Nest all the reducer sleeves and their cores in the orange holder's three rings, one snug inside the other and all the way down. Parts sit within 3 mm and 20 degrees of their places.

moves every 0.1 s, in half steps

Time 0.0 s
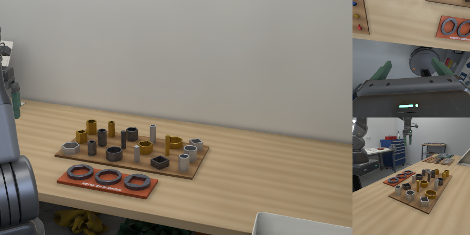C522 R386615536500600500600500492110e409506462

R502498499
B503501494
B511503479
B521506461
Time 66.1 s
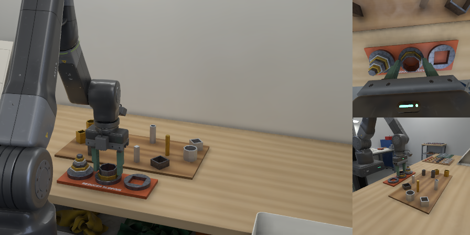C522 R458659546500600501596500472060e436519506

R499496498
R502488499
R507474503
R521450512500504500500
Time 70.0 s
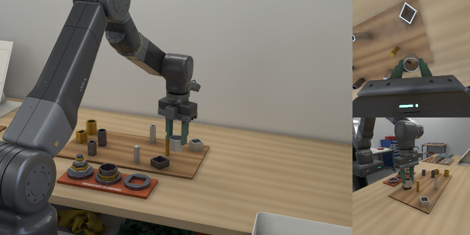C522 R504647574500600501585500447040e461533516

R413484446500486500500
R413492446498486501500
R416498447498486501500
R416500447500486500500
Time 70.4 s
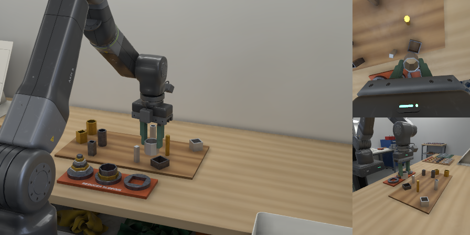C522 R486646563500600500590500457040e451523508

R413498446500484500500
R413496446500484500500
R416498447500486500500
R419500447498486501500
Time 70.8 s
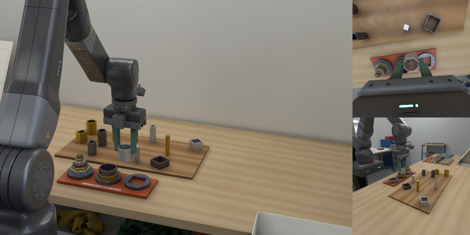C522 R470646553501600501594500466040e441516501

R432500455498488501500
R449500465500492500500
R472506481501496502500
R489510491
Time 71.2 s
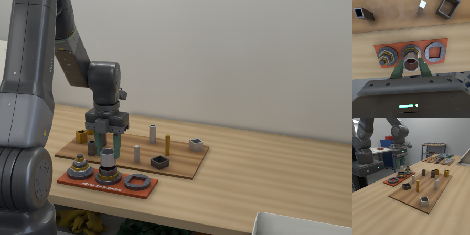C522 R458647546500600501596500472040e435513497

R496508498
R499502498
hold
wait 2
R499500498
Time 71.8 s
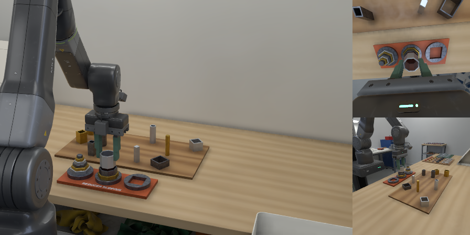C522 R458648546500600501596500472040e436514498

R499504498500498500500
R499506498
R500506497
R500510497
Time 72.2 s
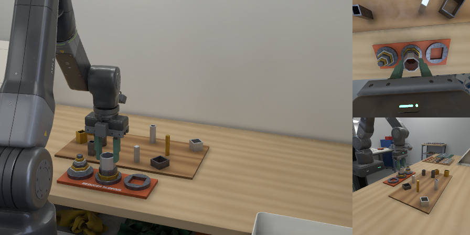C522 R458650546500600500596500473040e436514499

R502514499
R499520498
R499528498
R500534497
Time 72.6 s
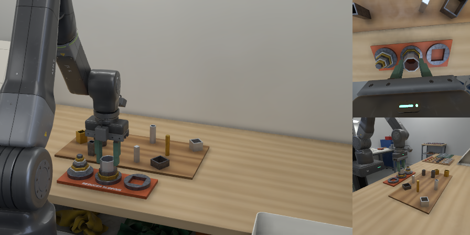C522 R458653546500600501596500473040e436516501

R500536497
R500532497
R499528498
R499524498
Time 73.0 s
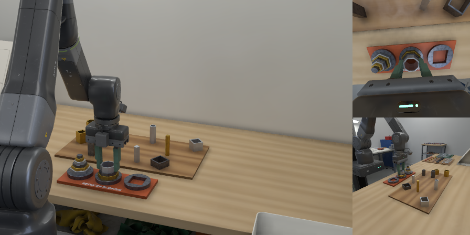C522 R458657546500600501596500473040e436518505

R499520498
hold
hold
R500508497500500500510
R500500497500500500512
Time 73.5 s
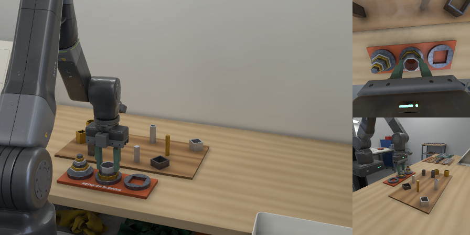C522 R458657546500600501596500473040e436518505

R500498497
hold
hold
R499498498
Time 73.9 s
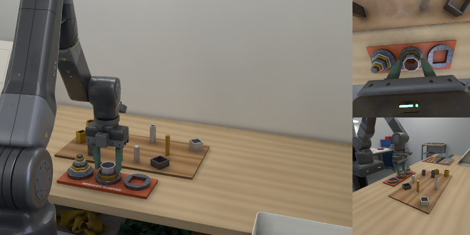C522 R458657546500600501596500473052e436518505

hold
R499496498
R500484500
R500470503
R494462519500498500500
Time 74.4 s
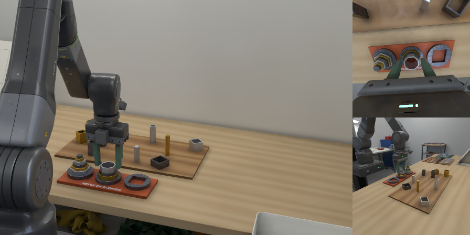C522 R458654547500600501596500473052e436516502

R488464538500496500494
R477476565500494500500
R469490588500492500500
R466500600500492500500
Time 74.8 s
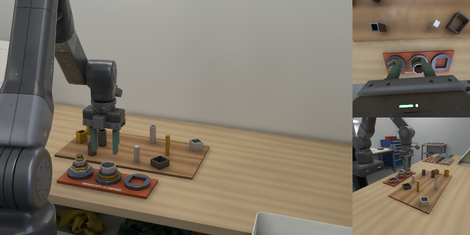C522 R453649560500600500597500477046e433518505

R466500605500492500500
R466498605500490500500
R465498603500490500500
R467498602503490500500
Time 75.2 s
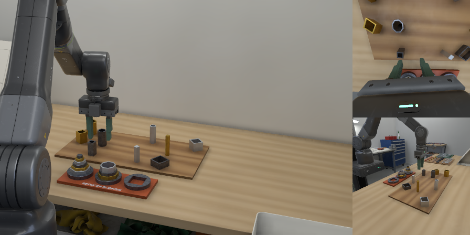C522 R447649580500600499598500483046e429527517

R467500602503492500500
R465500603501492502500
R465498603500490500500
R467498602502490499500
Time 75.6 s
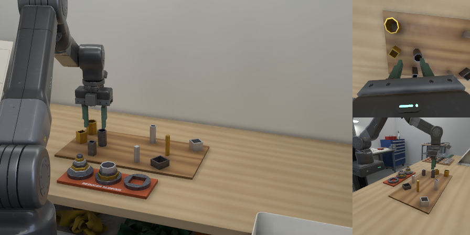C522 R439649605500600499600500490046e426540528

R467498599503492500500
R472502588501492502500
R479506571
R487512541502496499500
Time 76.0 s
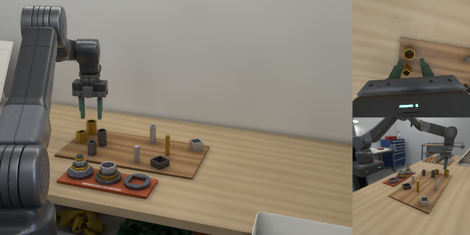C522 R433650624500600499600500496046e422557539

R494514516
R500510503
R503504500501500502500
hold
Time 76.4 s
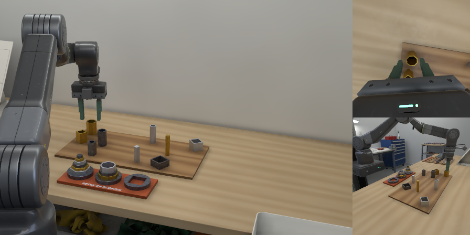C522 R432652627500600500600500497046e422560541

hold
hold
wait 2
R502498496
hold
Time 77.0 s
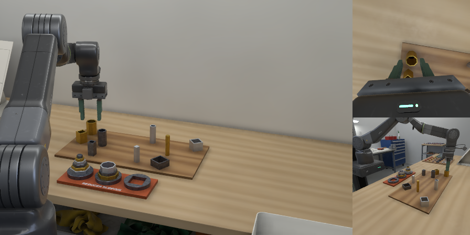C522 R432652627500600500600500497046e422560540

hold
hold
R502506499
R503516498
R503522498
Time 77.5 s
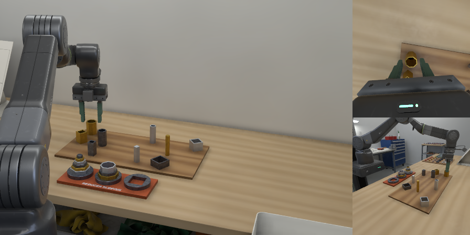C522 R433655627500600500600500497046e422561541

R500520497500500500479
R500514497
R500506497
hold
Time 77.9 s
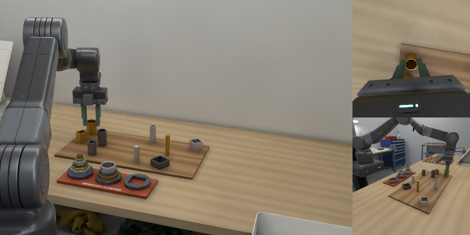C522 R433657627500600500600500497033e422563542

R502500499500500500490
R502500499500500500490
R500498497500500500490
R503492493
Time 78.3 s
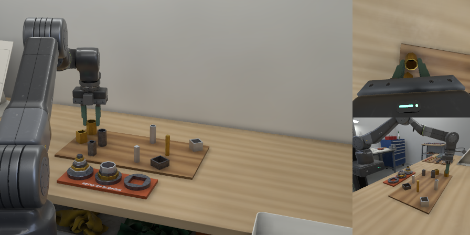C522 R433657627500600500600500497033e422563542

R506480484500502500500
R512456465
R516434447503504500500
R522424428501506502500
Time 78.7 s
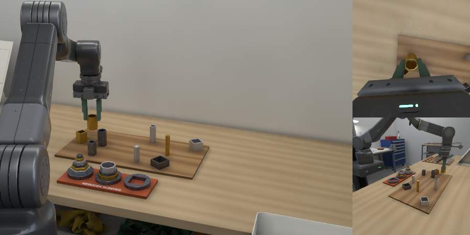C522 R435650620500600501600500495033e423552536

R527428417500508500500
R529448413499508498500
R530468410497508500500
R530486410498508501500
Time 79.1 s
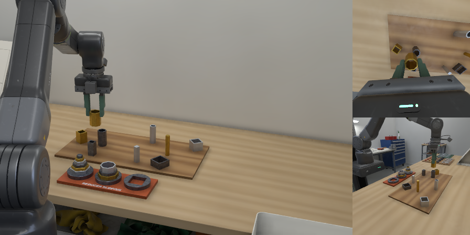C522 R441638600500600500599500489033e426534523

R528494412500508500500
R528498412500508500500
R528498412500508500500
R528498412500508500500
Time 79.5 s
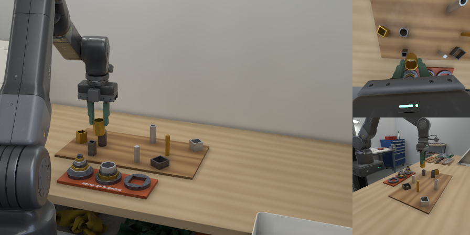C522 R447638581500600501598500483033e429523511

R528498412500506500500
R528498412498506501500
R528498412497508500500
R528498412499508498500
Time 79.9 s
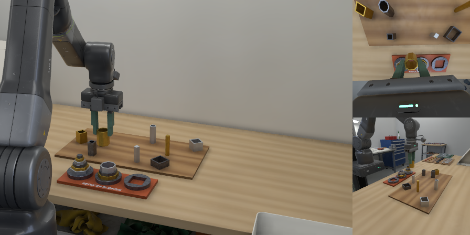C522 R452638565500600500598500478033e432515501

R526502413500508500500
R523516422500506500500
R521526436500506500500
R513526459
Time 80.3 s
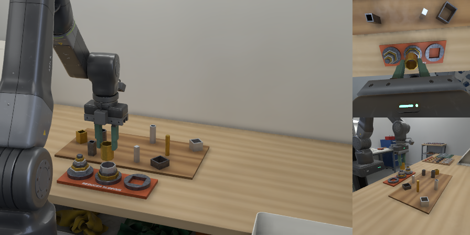C522 R458642547500600501596500473033e435511494

R507518478
hold
hold
R499498498
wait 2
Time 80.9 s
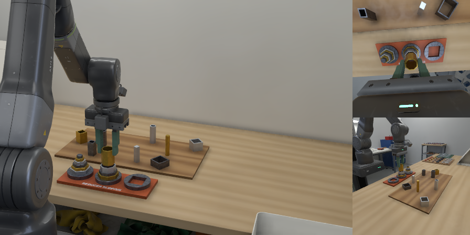C522 R458644546500600500596500473033e435512494

hold
hold
R499500498
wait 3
R499500498
R499502498
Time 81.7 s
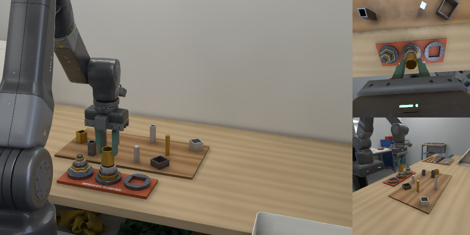C522 R458645546500600500596500473033e435512495

R500506497
R500508497
R500508497
R499510498
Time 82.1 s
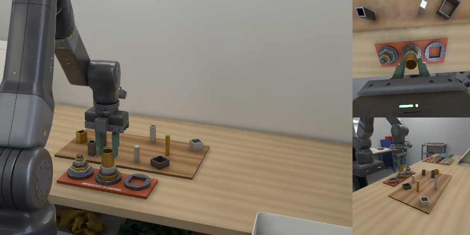C522 R458646546500600501596500473033e435513496

R499518498
R499526498
R500532497
R500536497
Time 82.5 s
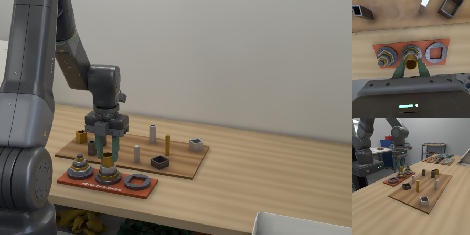C522 R458649546500600501596500473033e436514499

R500536497
R499534498
R499528498
R499524498
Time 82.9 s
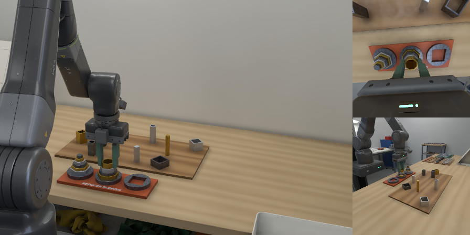C522 R458654546500600501596500473033e436517503

R500520497
R500518497
hold
hold
R500508497500500500510
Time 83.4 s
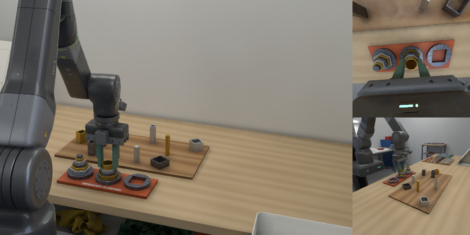C522 R458655546500600501596500473033e436517503

R500500497500500500513
R500498497
hold
hold
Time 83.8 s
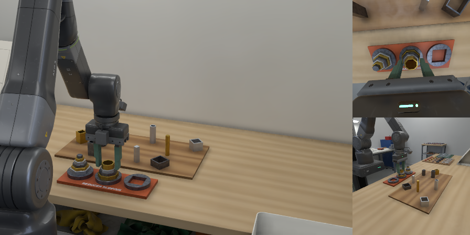C522 R458655546500600501596500473046e436517503

R500496500
R500484503
R497470510500500500492
R490462534500498500500
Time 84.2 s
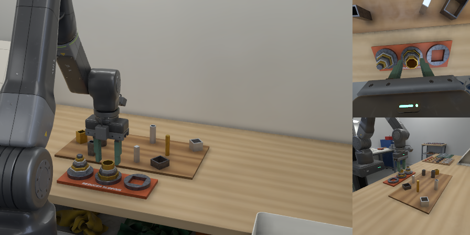C522 R458651548500600500596500473046e436516501

R485462562
R479476588500496500500
R475492603500494500500
R474500609500494500500
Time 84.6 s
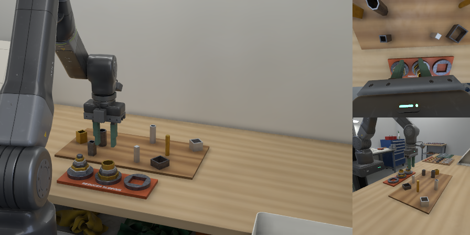C522 R453647568500600500597500476038e433519506

R474500609500496500500
R474498609500496500500
R476498608500496500500
R477502602503494500500
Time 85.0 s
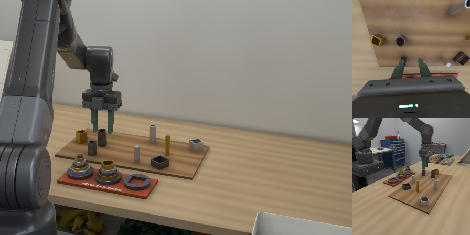C522 R448647591500600499598500479038e430530519

R480506590
R487512561
R492518533500498500500
R496512512
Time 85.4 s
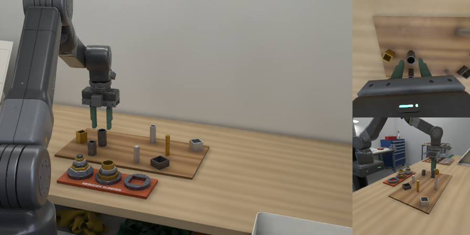C522 R445650603500600499598500481038e429539528

hold
hold
hold
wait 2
R500508497
